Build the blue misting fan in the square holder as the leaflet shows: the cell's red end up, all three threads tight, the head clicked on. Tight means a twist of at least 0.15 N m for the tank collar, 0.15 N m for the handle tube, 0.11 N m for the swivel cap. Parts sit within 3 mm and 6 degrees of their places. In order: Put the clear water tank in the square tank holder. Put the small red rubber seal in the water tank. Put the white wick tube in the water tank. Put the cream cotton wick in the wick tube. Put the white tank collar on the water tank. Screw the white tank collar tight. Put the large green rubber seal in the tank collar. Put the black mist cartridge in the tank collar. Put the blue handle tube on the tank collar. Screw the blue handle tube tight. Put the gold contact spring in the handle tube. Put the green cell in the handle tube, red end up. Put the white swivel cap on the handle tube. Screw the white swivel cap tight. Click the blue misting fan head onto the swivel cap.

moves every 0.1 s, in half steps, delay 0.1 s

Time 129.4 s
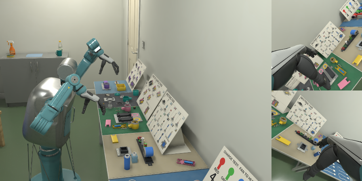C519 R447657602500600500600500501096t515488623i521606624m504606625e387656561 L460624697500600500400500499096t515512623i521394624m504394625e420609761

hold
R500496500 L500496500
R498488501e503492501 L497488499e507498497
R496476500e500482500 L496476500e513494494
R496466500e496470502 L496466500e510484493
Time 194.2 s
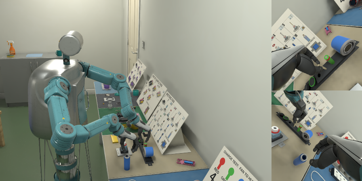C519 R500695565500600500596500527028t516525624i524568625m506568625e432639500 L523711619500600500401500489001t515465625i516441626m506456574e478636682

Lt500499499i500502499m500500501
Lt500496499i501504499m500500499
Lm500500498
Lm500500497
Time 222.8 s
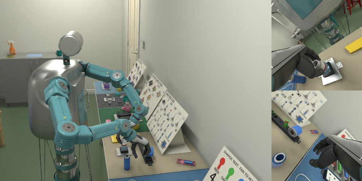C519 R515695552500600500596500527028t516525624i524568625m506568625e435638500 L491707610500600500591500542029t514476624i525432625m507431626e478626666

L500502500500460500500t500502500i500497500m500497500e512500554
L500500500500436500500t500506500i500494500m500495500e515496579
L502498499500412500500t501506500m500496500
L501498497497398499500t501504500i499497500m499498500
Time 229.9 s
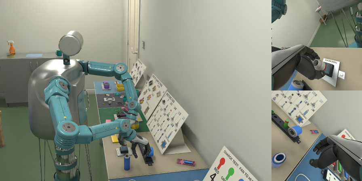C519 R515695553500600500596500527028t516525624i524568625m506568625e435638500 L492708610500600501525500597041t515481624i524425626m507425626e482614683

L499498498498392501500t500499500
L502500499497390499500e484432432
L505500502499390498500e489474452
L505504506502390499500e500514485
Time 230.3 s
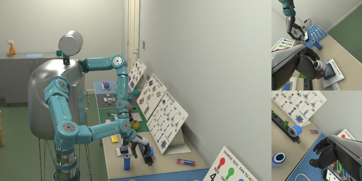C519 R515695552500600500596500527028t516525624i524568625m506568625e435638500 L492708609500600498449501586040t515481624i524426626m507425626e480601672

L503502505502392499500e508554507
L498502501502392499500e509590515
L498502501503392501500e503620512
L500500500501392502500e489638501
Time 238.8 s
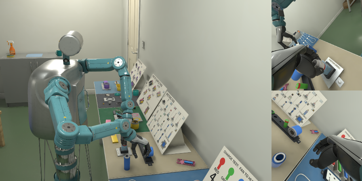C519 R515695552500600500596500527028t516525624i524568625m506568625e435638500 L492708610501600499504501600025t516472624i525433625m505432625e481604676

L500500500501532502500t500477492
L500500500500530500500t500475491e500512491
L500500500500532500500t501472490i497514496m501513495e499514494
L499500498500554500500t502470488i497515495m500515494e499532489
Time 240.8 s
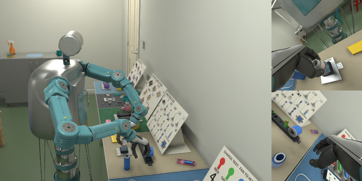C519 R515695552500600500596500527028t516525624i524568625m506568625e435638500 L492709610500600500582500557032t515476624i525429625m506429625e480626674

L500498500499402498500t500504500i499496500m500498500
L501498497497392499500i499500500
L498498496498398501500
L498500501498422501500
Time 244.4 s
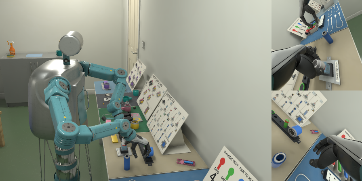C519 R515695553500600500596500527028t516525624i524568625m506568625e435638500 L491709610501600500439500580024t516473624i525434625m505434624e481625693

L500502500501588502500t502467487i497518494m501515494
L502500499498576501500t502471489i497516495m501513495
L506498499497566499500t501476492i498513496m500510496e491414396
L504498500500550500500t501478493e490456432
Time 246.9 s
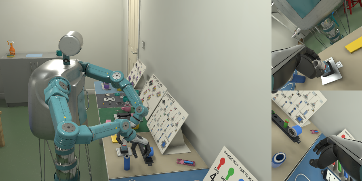C519 R515695552500600500596500527028t516525624i524568625m506568625e435638500 L492709610500600500590500544030t515477624i524432626m506432625e478627666

L500500500500456500500t500504500i500496500m500496500e514498558
L501500502500430500500t500505500i500494500m500494500e517502594
L501500502500408500500
L502498499500396500500t500502500m500498501
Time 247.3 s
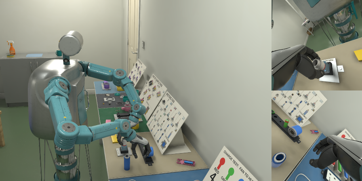C519 R515695553500600500596500527028t516525624i524568625m506568625e435638500 L492709610500600501560499580040t515481624i524426626m506426625e481625681

L498498496498392501500
L496498497497410499500
L498498501498436501500t500499500i500501500
L501500502498452501500
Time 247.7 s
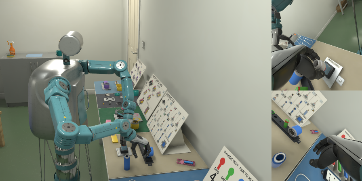C519 R515695552500600500596500527028t516525624i524568625m506568625e435638500 L492708610500600500501500600041t515481624i524425626m506426626e482609682

L500500500500456500500
L502500499500456500500e490464456
L502500499500442500500e493480470
L503502501500422500500e494490472
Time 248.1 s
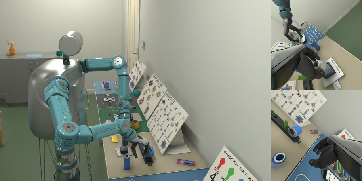C519 R515695552500600500596500527028t516525624i524568625m506568625e435638500 L492708609500600498465501594039t515481624i524426626m506426626e480602674

L502502504502408499500e498508481
L501500502502398499500e506542504
L498502501500394500500e509580515
L498500501500392500500e505610515
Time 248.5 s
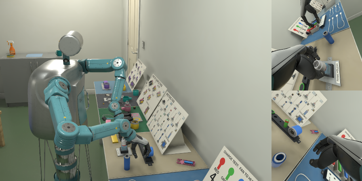C519 R515695552500600500596500527028t516525624i524568625m506568625e435638500 L492708610501600499412501548039t515481624i524426626m506426626e481609673

L500500500500390500500e494632505
L502500499500390500500e476644487
L501502502500410500500e469620481
L499502503500450500500
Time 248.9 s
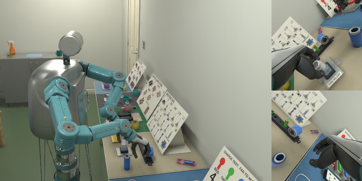C519 R515695552500600500596500527028t516525624i524568625m506568625e435638500 L492708610500600500403500477039t515481624i524426626m506426626e477636672

hold
hold
hold
Lt500498500i500503500m500503500e497510504
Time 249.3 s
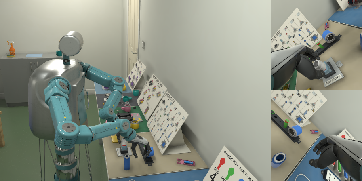C519 R515695552500600500596500527028t516525624i524568625m506568625e435638500 L492708610500600500404500470039t515481624i524426626m506426626e476638672

L502500499500502500500t500495500i500506500m500506500
L500500500500506500500i500506500e496514511
L500500500500514500500t500495500i500507500m500506500e497514517
L500502500500532500500t500496500m500505500e498516534
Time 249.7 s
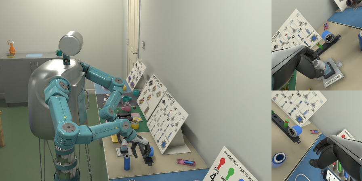C519 R515695552500600500596500527028t516525624i524568625m506568625e435638500 L492708610500600500403500475030t515477625i524432626m506432626e476641674

L502502499500552500500t501485496i499508498m500508497
L503502501500576500500t503468489i498515495m499514494
L501500502500596500500t505459482i497519493m499518491
L500500500498606501500t504462484i497518493m499516492e518450576
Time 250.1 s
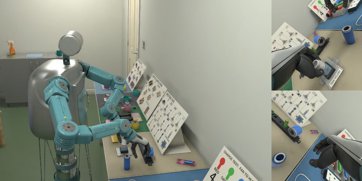C519 R515695552500600500596500527028t516525624i524568625m506568625e435638500 L492709610500600501404500526025t515474624i525434626m506434625e478637686

L500500500498608501500t504462484i496520493m500518492
L500500500498610501500t503465486i496519493e515420533
L500502500498608501500t503468488i497517494m500516493
L501502502501592502500t502473491i498515496m500513495e513398461
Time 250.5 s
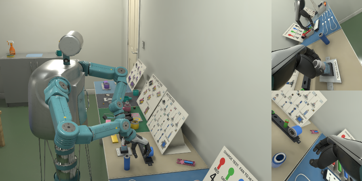C519 R515695552500600500596500527028t516525624i524568625m506568625e435638500 L491709610501600500451500587025t515474624i524434625m506434625e481622693

L500500500501576502500t501477493i498512497m500511496
L504500500498566501500t501482495i498510497m500509497
L506498499497554499500t500484496i498509498m500508498e490442421
L505498502500540500500t500486497i499508498m500506498e493480461
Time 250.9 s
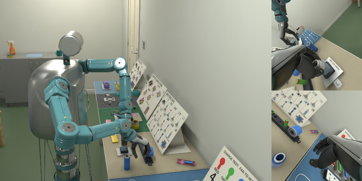C519 R515695552500600500596500527028t516525624i524568625m506568625e435638500 L492709609501600498498502600026t515475624i524434626m506434626e481605677

L500502504503534501500t500484496m500507497e498502481
L501502502503532501500t501479494i498510497m500509496e499508487
L500500500502530499500t501477493i498512496m500510496
L500500500502530499500t501475492i498513496m500511496e500512491
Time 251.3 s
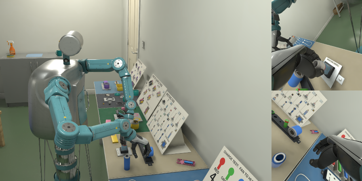C519 R515695552500600500596500527028t516525624i524568625m506568625e435637500 L492709610500600499521501598026t515475624i524434626m506434625e481606674

L500500500500534500500t502472491i498514496m500513496
L501500497500558500500t502471490m500513495e499534489
L501500497500586500500e497562479
L500502500500602500500t502474492m500513495e490584465
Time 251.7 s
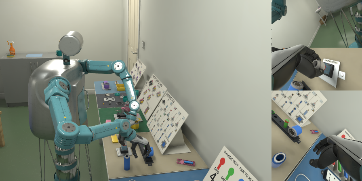C519 R515695552500600500596500527028t516525624i524568625m506568625e435638500 L492709609500600499560501580025t515474624i525434626m506434626e481614672

L501502502502604499500t502476492i497513496m500512495e478590448
L502502504502572499500t502478493i497512496
L502502504502532499500t501480494i497511497m500510496
L501500502t501481495i498510497m500509497
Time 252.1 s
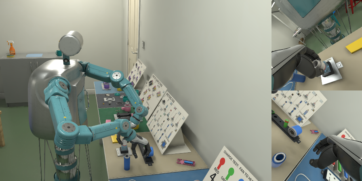C519 R515695552500600500596500527028t516525624i524568625m506568625e435638500 L492709610499600500591501541026t515475624i524434626m506434625e478626664

hold
hold
Lt501481495
L502500499t501491498i499505499m500504499
L502500499500496500500t500501500i500499500m500500501e502506508
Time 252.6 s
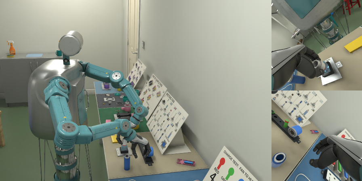C519 R515695552500600500596500527028t516525624i524568625m506568625e435638500 L491709610499600500592501540026t515475624i524434626m507434625e477626663

L502500499500492500500m500499500e503506516
L500500500500486500500t500502500i500498500m500498500e507502523
L500500500500468500500t500502500i500498500m500498499e512496545
L500500500500448500500t500503500i500497500m500497500e516496568
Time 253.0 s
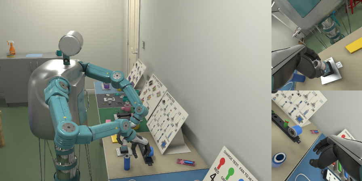C519 R515695552500600500596500527028t516525624i524568625m506568625e435638500 L492709610499600500588501547031t514477625i524432626m507431626e479627669

L502500499499424498500t501505500i500494500m500494500e515496594
L502500499499404498500t501503500m500495500
L499498498498394501500i499496500
L496498497498396501500
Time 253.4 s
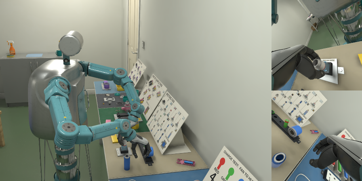C519 R515695553500600500596500527028t516525624i524568625m506568625e435638500 L492709610501600501556499583039t515481625i524427626m507427626e481625683

L497498499498416501500
L498498501498440501500t500499500
L500500500498452501500
L502500499500454500500e491454451
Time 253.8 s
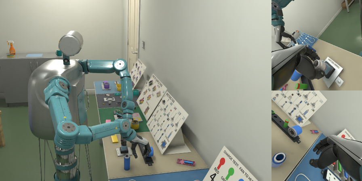C519 R515695552500600500596500527028t516525624i524568625m506568625e435638500 L492709610500600499493500600041t515481625i524425626m507425626e481606679

L502500499500450500500
L503500501502430499500e492478468
L503500501500414500500e495498476
L499502503502402499500e502528490
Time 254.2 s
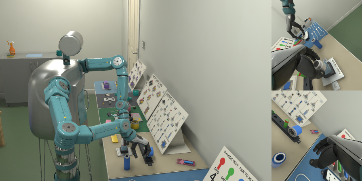C519 R515695552500600500596500527028t516525624i524568625m506568625e435638500 L492708609500600499451501587040t515481625i524425626m507425626e480602672

L498502501500396500500e508562507
L498502501501392502500e508598518
L500500500500390500500e499624512
L500500500500390500500e484640499
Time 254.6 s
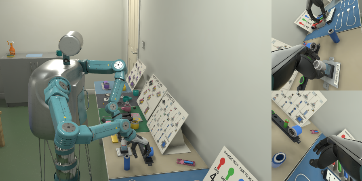C519 R515695552500600500596500527028t516525624i524568625m506568625e435638500 L492709610500600499405500530040t515481625i524425626m507425626e481619674

L500500500500396500500e468638484
L499502503502430499500e472594482
L501502502502470499500
hold
